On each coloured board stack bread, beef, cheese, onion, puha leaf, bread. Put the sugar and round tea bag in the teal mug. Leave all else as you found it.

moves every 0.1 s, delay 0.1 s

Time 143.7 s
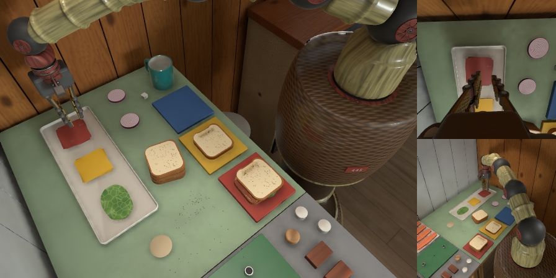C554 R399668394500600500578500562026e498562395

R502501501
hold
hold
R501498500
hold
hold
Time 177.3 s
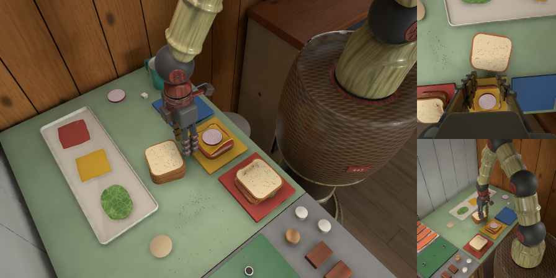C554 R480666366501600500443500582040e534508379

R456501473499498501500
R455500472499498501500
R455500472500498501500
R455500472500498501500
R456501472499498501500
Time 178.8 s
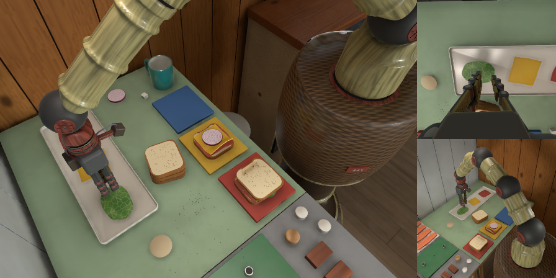C554 R436668337500600500437500577025e515534365

hold
R501501501
R500505502500501500500
R500513502500503500500
R500520502500504500500
R501522501500503500500
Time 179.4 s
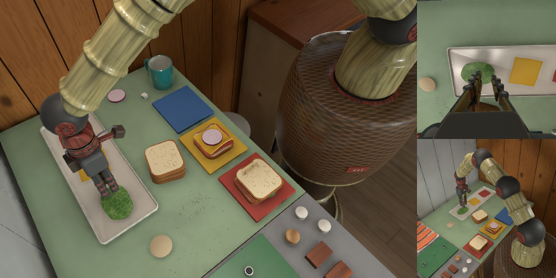C554 R435672338501600500439500579025e513538364

R501518501500502501500
R501512501
R502507501
R501502501
R501501501
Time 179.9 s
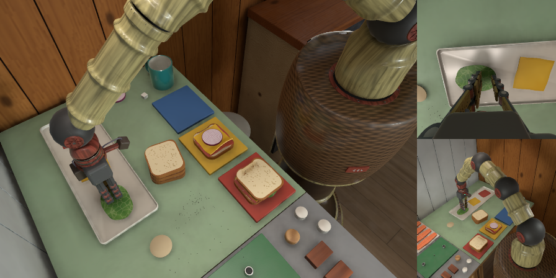C554 R435680338500600500441500581025e511542364

hold
hold
R502500500500500500490
R502500500500500500490
R502500500500500500490
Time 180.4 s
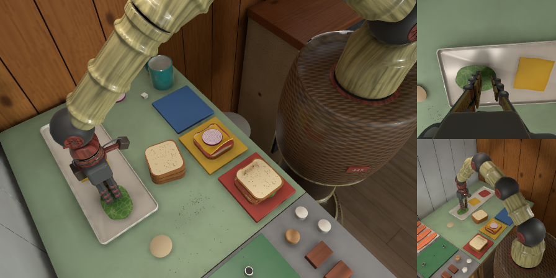C554 R435680337500600500441500581023e511543363

hold
R502500501500500500491
R502499502500500500493
R501499502500500500493
R501499501500500500494
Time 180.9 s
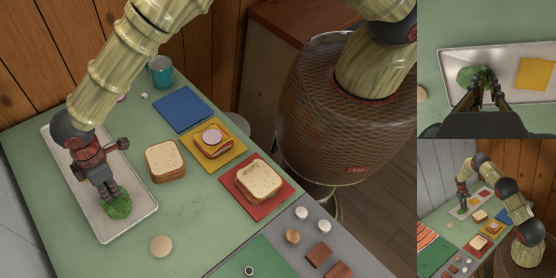C554 R435681337500600500441500581006e511543363

hold
R502498501500500501495
hold
R501498501
hold
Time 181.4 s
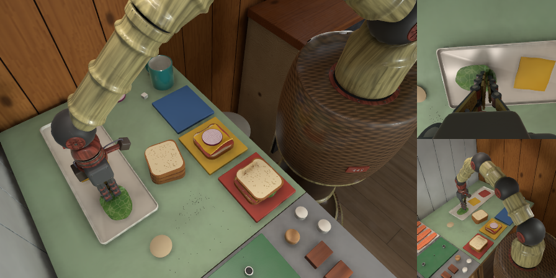C554 R436681337500600500441499581002e511542363

R501496500
R502492500
R503484499
R503475498
R504465497
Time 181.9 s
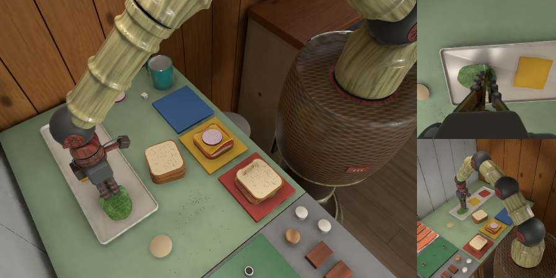C554 R436675337499600500441499581002e513538364

R507458496
R514455500499500499500
R525457508497500497500
R536463517496500496500
R542467522496499496500
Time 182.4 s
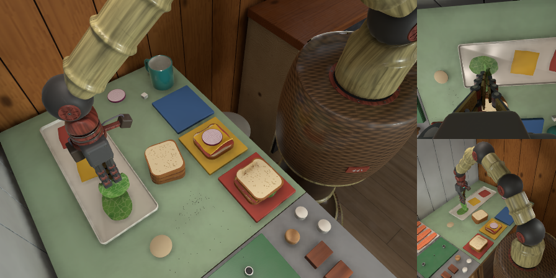C554 R445656338501600497441503581002e523521368

R546473525496499496500
R549481526495499495500
R551490527494500494500
R552499528494500494500
R552504529495500495500
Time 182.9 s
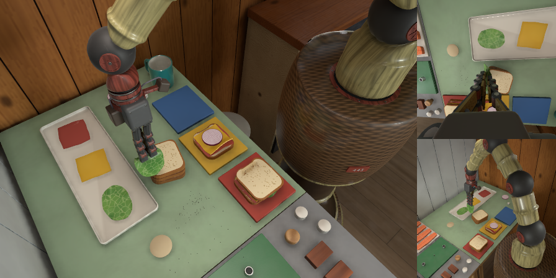C554 R469648351508599488441515579002e536505378

R552506529495499495500
R552505528495499495500
R552505527495499495500
R551506527495499495500
R549506526495500495500
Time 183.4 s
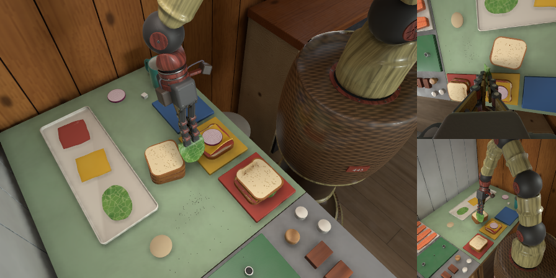C554 R495651365516596479441526577002e544499388

R544505524495500496500
R536503519496500497500
R527502514498499498500
R517501509499499498500
R510500505
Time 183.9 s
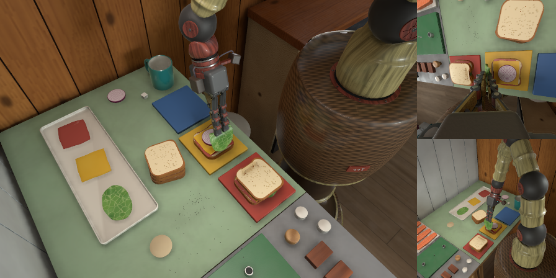C554 R511653373520594473442534575002e549497394

hold
hold
hold
R501499501
hold
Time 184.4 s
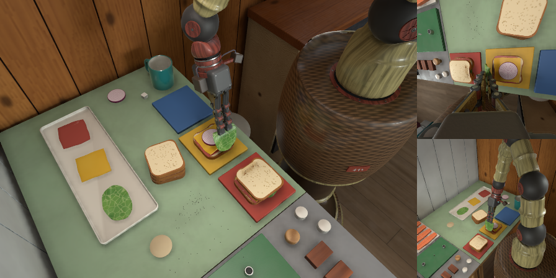C554 R512654374521594473443534574002e549497395

hold
R500501501
R499505503
R496509508
R491512514
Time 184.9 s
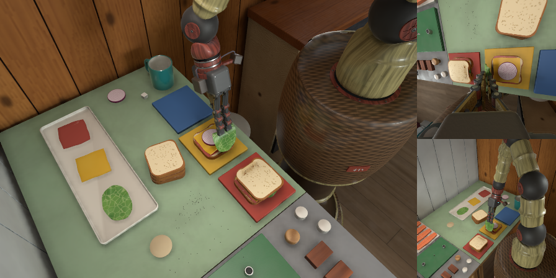C554 R511656375521594473443534574002e546499395

R488512517501500501500
R489511517502500502500
R491509514505500504500
R494508511507500506500
R496507508508500507500
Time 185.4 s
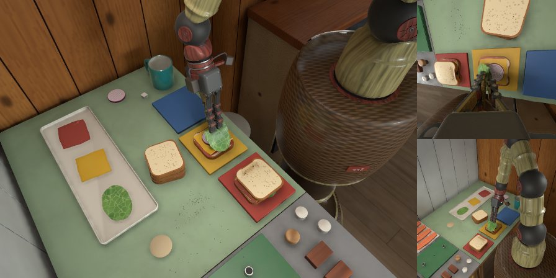C554 R506662382517596478441528576002e542502397

R497508506508500507500
R496509506509500506500
R496510506509500506500
R497510506509500506500
R498510505508500506500
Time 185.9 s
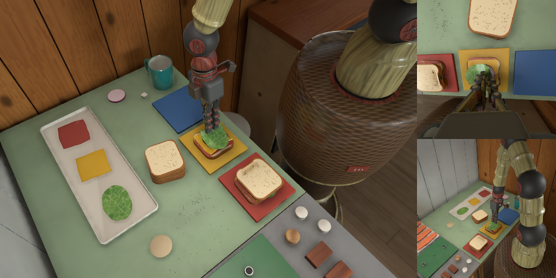C554 R504667385506600493439510579002e542503393

R498508503507500506500
R499505502505500504528
R500501502
R500497503501500501500
R499496503
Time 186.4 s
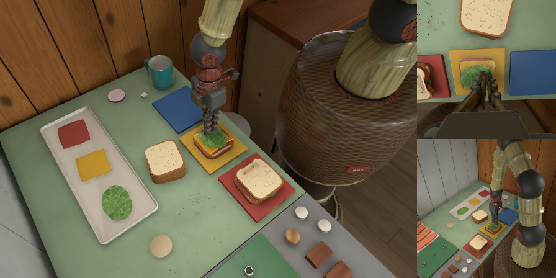C554 R502670387500600500439500579004e541504390

R499497503
R499498503
R499498504
hold
hold
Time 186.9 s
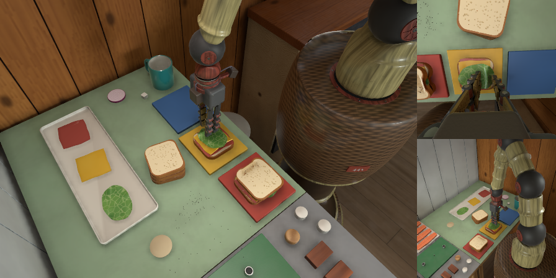C554 R502669388500600500439500579030e541504391

R501499501
hold
hold
R500494502
R498489504
R495481507
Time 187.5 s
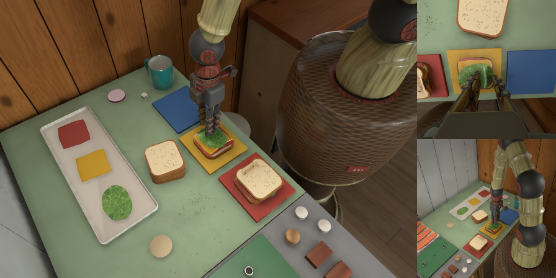C554 R501668388500600500439500579030e542502392

R492476508499501500497
R484475504498502499500
R474480497496504498500
R463489488493507496500
R454497481491509495500
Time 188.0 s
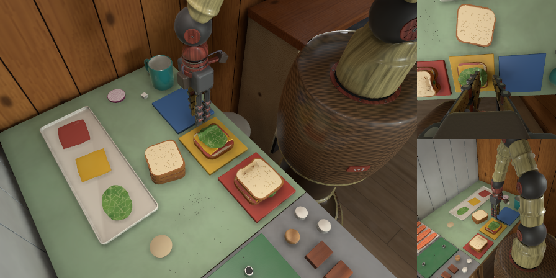C554 R491658388503600495444506582030e543500394

R451500477490510494500
R452500477490510495500
R460499481491509496500
R469499485493507498500
R481499490495505499500
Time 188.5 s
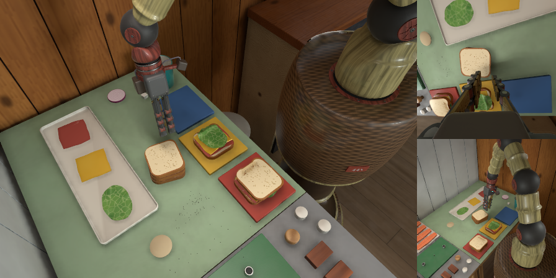C554 R468659378510597479458523588027e529511394

R489498494497503499500
R495498498
R497498499
R500499500
hold
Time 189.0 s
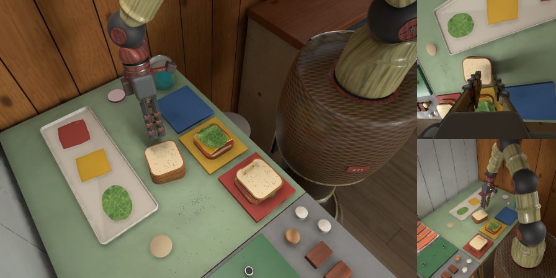C554 R465659376511597477461526588027e526513394

hold
R502503501
R502509500
R502518499
R502525499
R502527499
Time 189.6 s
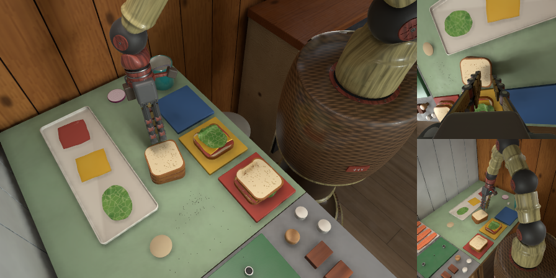C554 R465666375511597477461526588027e523517394

R502524500500500501479
R501516500
R502511501
R500504501
R501501501
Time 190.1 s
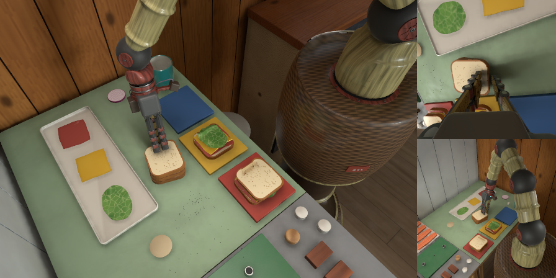C554 R465675375510597477461526588021e520523393

hold
hold
hold
hold
R501499500500500500497
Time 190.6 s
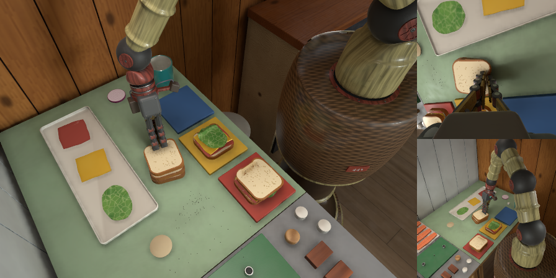C554 R465675375510597477461526588004e520523393

hold
hold
hold
hold
hold
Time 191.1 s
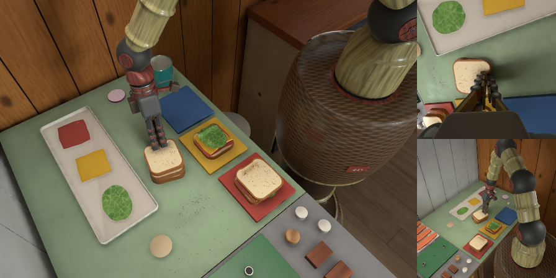C554 R465675375511597477461526588001e520523393

hold
hold
hold
R502495500
R502490498
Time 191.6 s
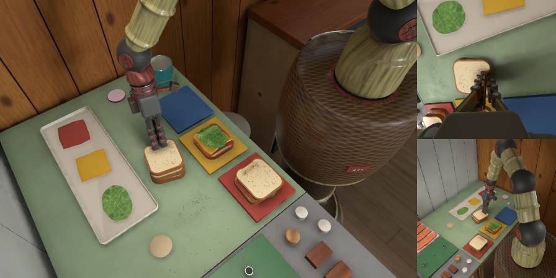C554 R465674375511597477461526588001e520523393

R504481494
R505472491
R506463488
R507458486
R511455485
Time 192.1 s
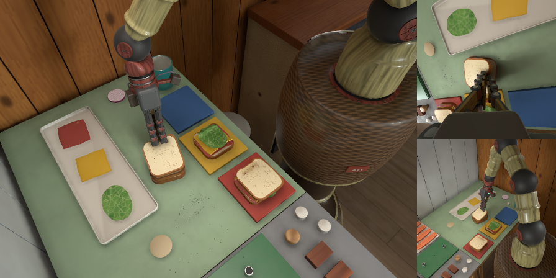C554 R468661370510597477461525588001e528513391

R515457487
R528465497499496499500
R541475507499493499500
R551484515499491499500
R554490518499490499500
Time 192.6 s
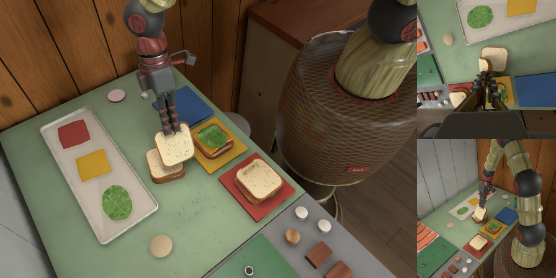C554 R483645369512597477454526585001e543499391

R553496519499490499500
R549500517499491499500
R542503514500493499500
R533505511500494499500
R523504508500496499500
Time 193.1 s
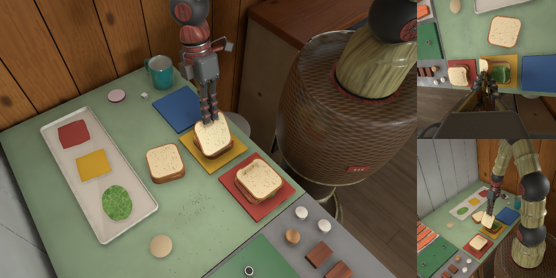C554 R506646377515596478443527578001e554493395

R514502506500497499500
R507500503
hold
hold
hold
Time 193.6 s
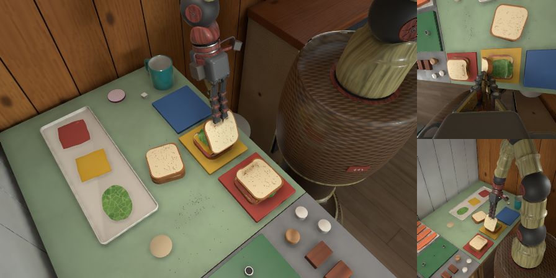C554 R509647378517596478441528576001e555493395

hold
hold
R501502501
R500506502
R497511506
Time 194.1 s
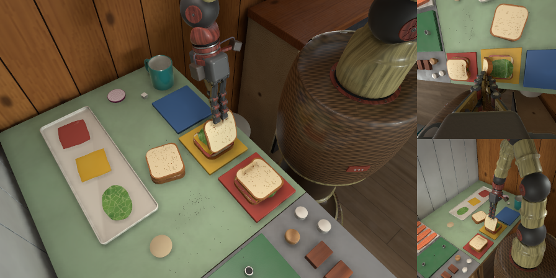C554 R509648378517596478441528576001e554493395

R493514511
R489515517500501500500
R487515520
R487517520
R488519518
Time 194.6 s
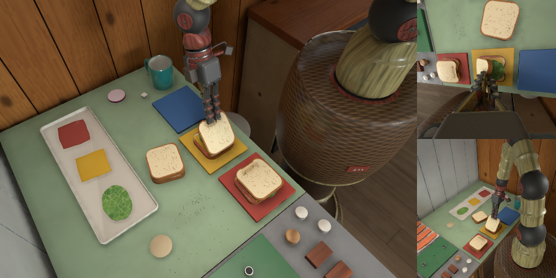C554 R503656386517596478442528576001e545500399

R490522515
R492524513
R494524510
R495522507500500501520
R498516504
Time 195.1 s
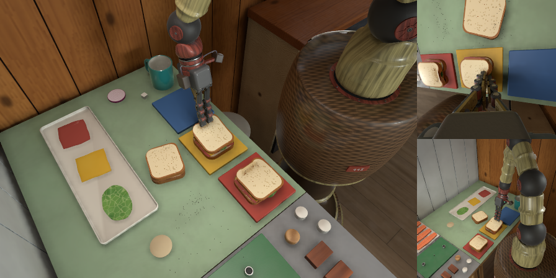C554 R499669392517596478442528576001e535509403

R500510502
R501503501
hold
R501499500
hold
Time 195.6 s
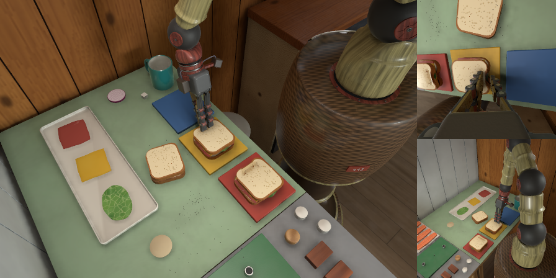C554 R498671392517596478442528576025e534511404

hold
hold
hold
hold
R501499499
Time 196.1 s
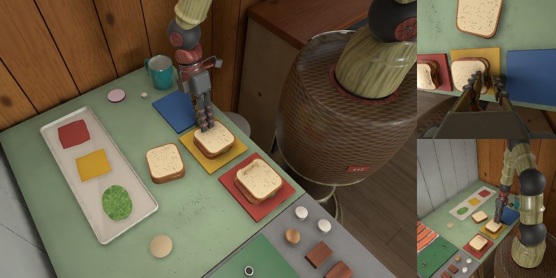C554 R498672392517596478442528576026e533511404

hold
R501499499
hold
hold
hold
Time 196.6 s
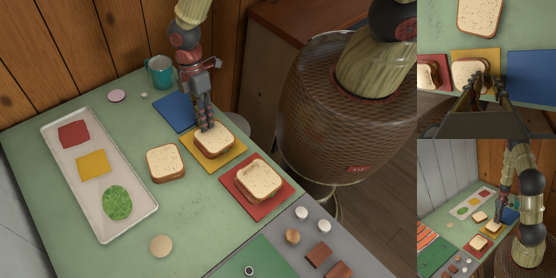C554 R498672392517596478442528576026e533511403

hold
hold
R500496501
R499492503
R497484506
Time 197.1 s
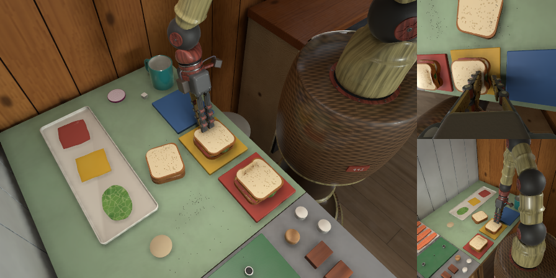C554 R498671393516596478442528576026e534511404

R495478507
R492473507
R489474504501501500500
R480483494501504500500
R471494482500507500500
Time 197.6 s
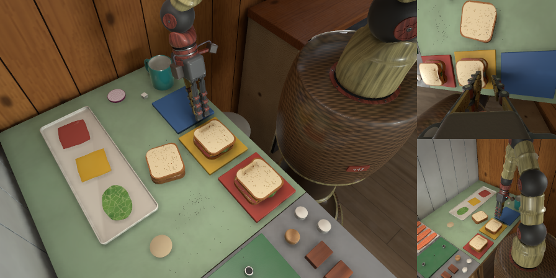C554 R493660394516596478443527578026e538505404

R463501474500508500500
R460503471500509500500
R461503471500509500500
R464502473500509501500
R471501478500507501500
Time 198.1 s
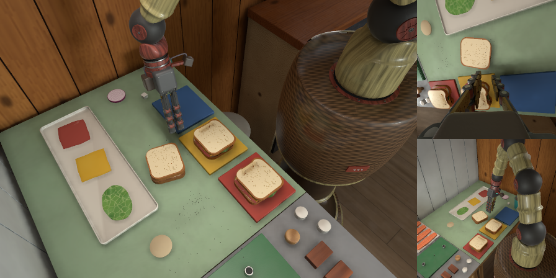C554 R473662380513596477456527586026e529512397

R478501483500506501500
R485500489500504501500
R492500494500503501500
R496499498
R499499500
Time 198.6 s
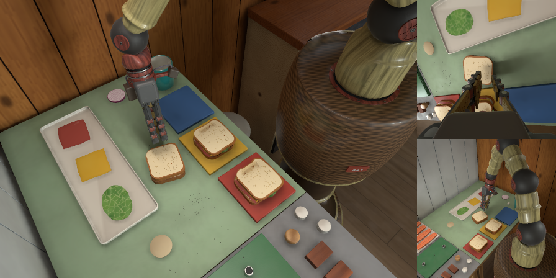C554 R466663375511597477461526589026e526515394

R500498500
hold
hold
hold
hold
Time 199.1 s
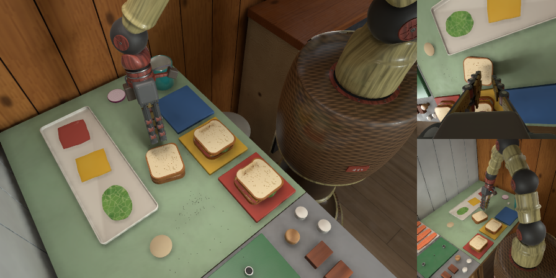C554 R465662375511597477461526588026e526515394

hold
R501499502
hold
hold
hold
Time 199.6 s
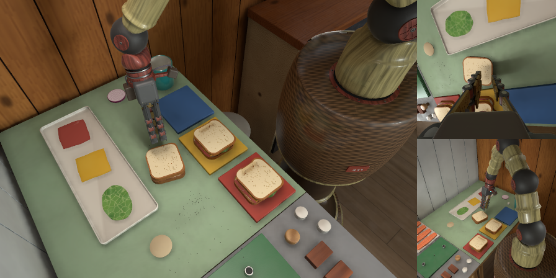C554 R465663375511597477461526588026e526515394

hold
hold
hold
hold
hold
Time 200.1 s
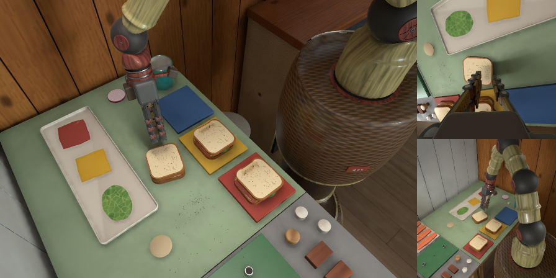C554 R465663375511597477461526588026e526515394

hold
hold
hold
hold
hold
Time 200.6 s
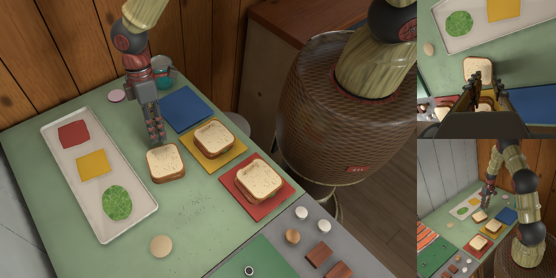C554 R465663375511597477461526588026e526515394

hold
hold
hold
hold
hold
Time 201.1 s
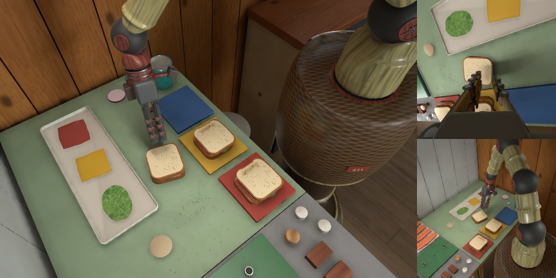C554 R465663375511597477461526588026e526515394

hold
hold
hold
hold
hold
